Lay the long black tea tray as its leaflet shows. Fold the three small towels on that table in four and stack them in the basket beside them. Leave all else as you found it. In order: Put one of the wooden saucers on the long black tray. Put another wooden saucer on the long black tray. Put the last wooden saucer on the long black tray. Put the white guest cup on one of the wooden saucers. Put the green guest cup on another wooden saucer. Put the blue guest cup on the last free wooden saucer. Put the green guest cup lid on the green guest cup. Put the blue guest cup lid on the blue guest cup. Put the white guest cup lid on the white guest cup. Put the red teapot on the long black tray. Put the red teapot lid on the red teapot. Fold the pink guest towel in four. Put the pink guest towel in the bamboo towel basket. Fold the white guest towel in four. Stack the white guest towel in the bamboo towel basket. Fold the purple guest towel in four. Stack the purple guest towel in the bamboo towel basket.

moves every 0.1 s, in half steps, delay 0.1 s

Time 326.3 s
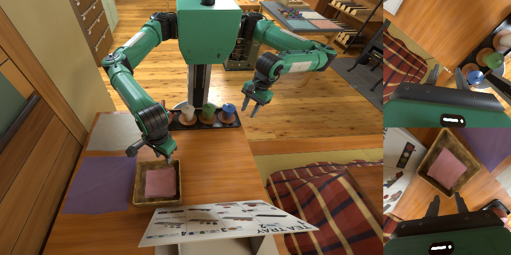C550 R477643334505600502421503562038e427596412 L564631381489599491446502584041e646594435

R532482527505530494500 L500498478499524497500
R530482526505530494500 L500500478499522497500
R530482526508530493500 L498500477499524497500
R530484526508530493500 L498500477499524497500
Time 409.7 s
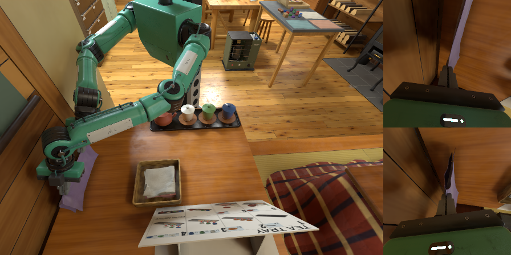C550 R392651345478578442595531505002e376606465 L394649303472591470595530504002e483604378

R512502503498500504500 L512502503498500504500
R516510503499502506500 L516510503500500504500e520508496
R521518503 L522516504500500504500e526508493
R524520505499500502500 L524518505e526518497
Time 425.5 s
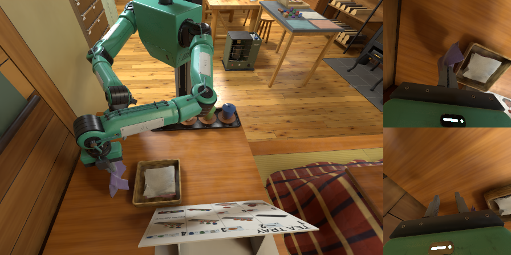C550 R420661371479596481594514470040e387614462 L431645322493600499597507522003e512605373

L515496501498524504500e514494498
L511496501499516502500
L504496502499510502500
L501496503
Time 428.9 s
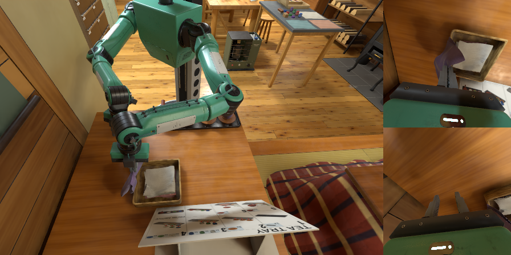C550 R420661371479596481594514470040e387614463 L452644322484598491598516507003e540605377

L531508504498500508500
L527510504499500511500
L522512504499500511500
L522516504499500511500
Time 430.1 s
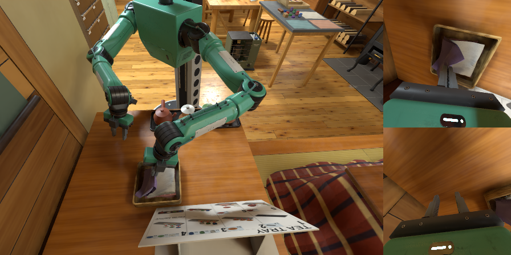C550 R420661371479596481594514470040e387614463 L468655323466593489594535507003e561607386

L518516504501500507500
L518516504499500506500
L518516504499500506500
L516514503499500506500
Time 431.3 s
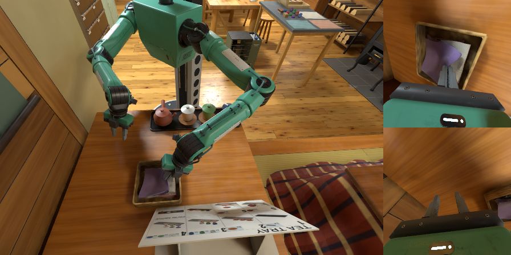C550 R420661371479596481594514470040e387614463 L478667324456589492589545506003e570607391

L512514503
L509510504501500503500
L506506505501500503500
L505502504
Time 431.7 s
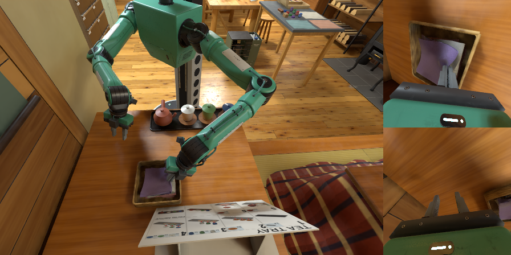C550 R420661371479596481594514470040e387614463 L480670324454589493588546506003e572607392

hold
hold
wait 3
L501500503
L504502502500500500515
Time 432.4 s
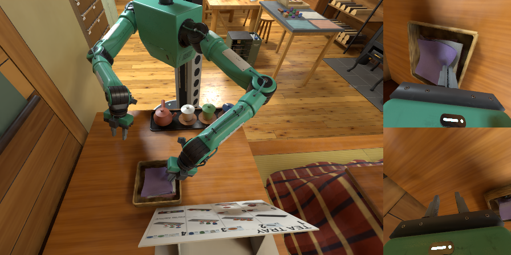C550 R420661371479596481594514470040e387614463 L481671324454589493588546506003e572607392

L505502503500500500508
L504498502500500500518
L503496504
L503494504499500502516
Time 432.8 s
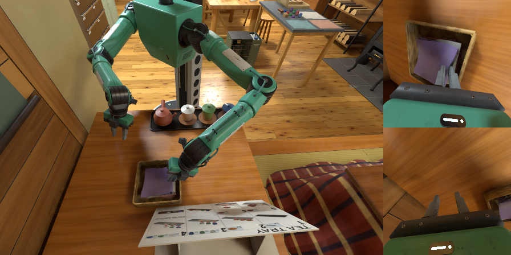C550 R420661371479596481594514470040e387614463 L482671324454589493588546506021e572607393

L505492503
L505490503500500500500
hold
hold
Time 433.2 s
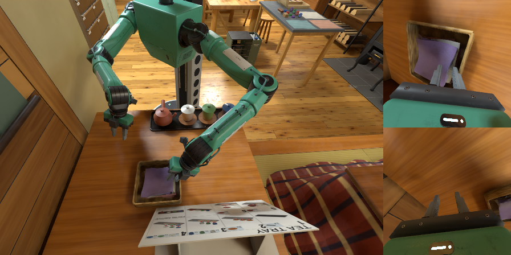C550 R420661371479596481594514470040e387614463 L482670325454588493588547506027e573606393

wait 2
L499492502501500498500
L499488502500500496500
L501482503502500492500
L501476503503500490500e486494488
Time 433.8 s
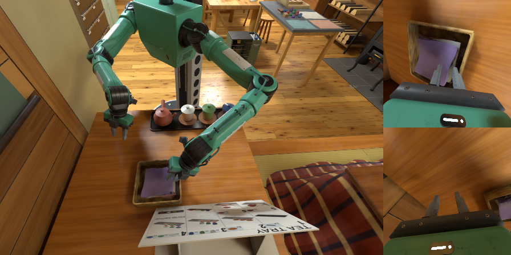C550 R420661371479596481594514470040e387614463 L482669324456589493589545506027e572606392

L499472502501502489500
L497470501501502489503
L494472499502500487500
L487472498503500486524
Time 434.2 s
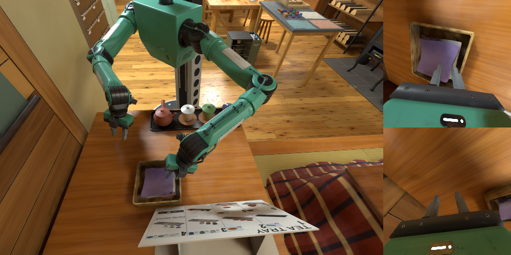C550 R420661371479596481594514470040e387614463 L482664324463593495593537506027e569605390

L476466495501500480500
L467458490500500473540
L461456490500500469540
L458456490500500469538
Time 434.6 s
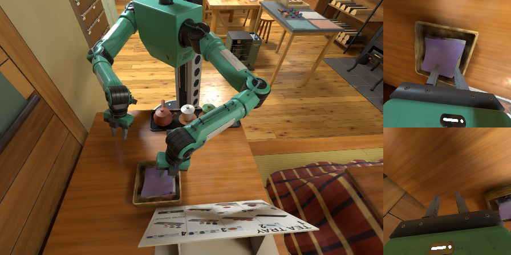C550 R420661371479596481594514470040e387614463 L477656322479598496597521507058e557606383

L461458490500500473500
L466464492500500478504
L478474496499500484500
L486482497500500491500
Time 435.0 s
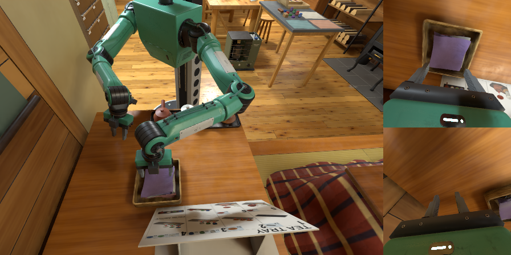C550 R420661371479596481594514470040e387614462 L469648320497600497600503507090e542605378

L493490501
L498494504498500499500
hold
L501498503
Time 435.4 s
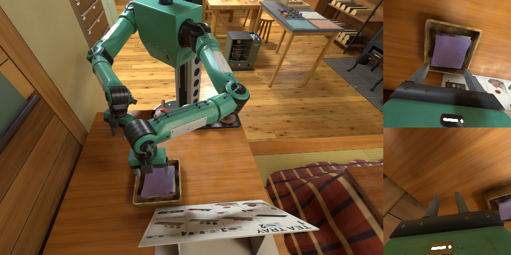C550 R420661371479596481594514470040e387614463 L468647319500600496600500507090e541605377

hold
hold
L499498502
hold
L499498502
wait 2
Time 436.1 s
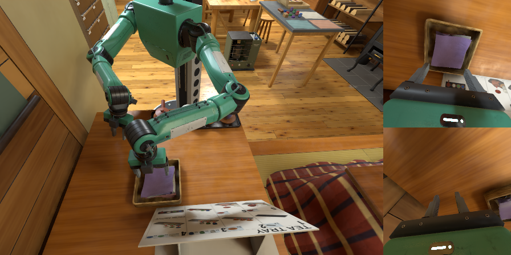C550 R420661371479596481594514470040e387614463 L467647319500600496600500507090e541605377

R504488506498500499506 L506490510500498500503
R508474511498500499521 L514480520500494500506
R514454518498500499500 L527466536498490499500
R518440522498500499516 L538454550496488498505
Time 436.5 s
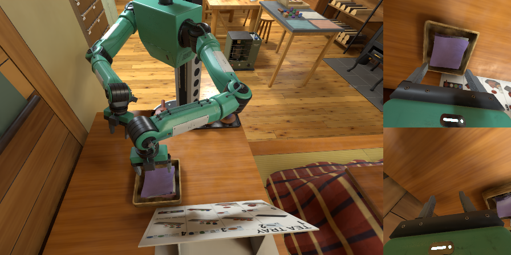C550 R422656373480596480594513470061e385612463 L471644323501600496599500511096e545604378

R521430526497500496500 L543448557496486500500
R522426524497498496517e487462498 L544446560497484501505
R522428524496500498500e486444497 L544446560498484499500
R521428526496500498512e486436497 L543446557498484499503
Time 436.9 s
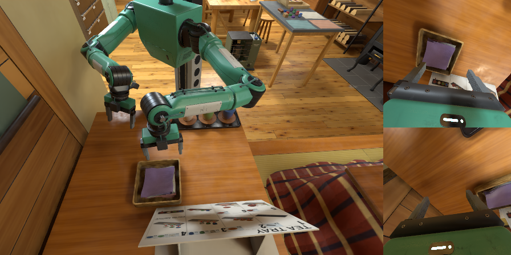C550 R426640377482596477595511470094e381603463 L480633335501600493597500523106e558600383

R519434525e489436499 L541450553498486499500
R516444521499500497504e493448501 L535458546499488497500
R513460515e498462499 L524470534500490500500
R508476511e501478498 L514480520500494500500
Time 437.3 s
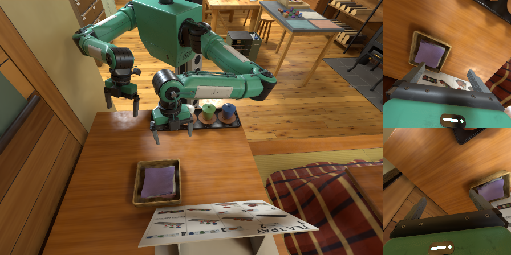C550 R430629382483596476595509470110e379592463 L487624345502600491595500532109e566596387

R505488504e505488498 L505490512
hold
hold
hold
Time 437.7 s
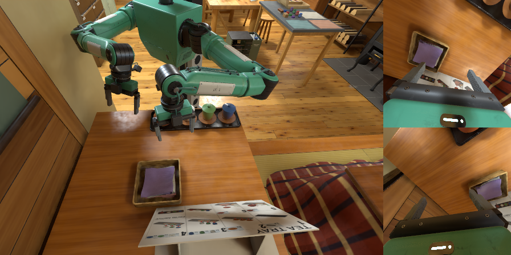C550 R430627382483596477595509470110e379590463 L488623346503600492595500533109e567596388

hold
hold
hold
hold
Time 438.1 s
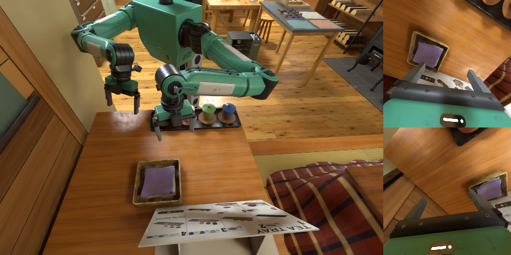C550 R431627382483596477595509470110e379590463 L488623346503600492595500533109e567596388

hold
hold
hold
hold
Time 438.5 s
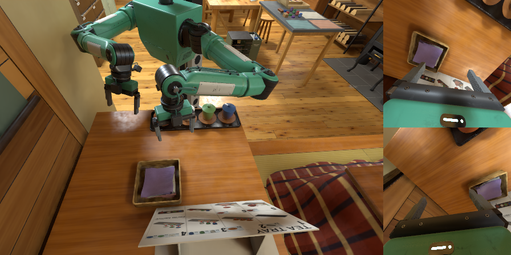C550 R430627382483596477595509470110e379590463 L488623346503600492595500533109e567596388

done
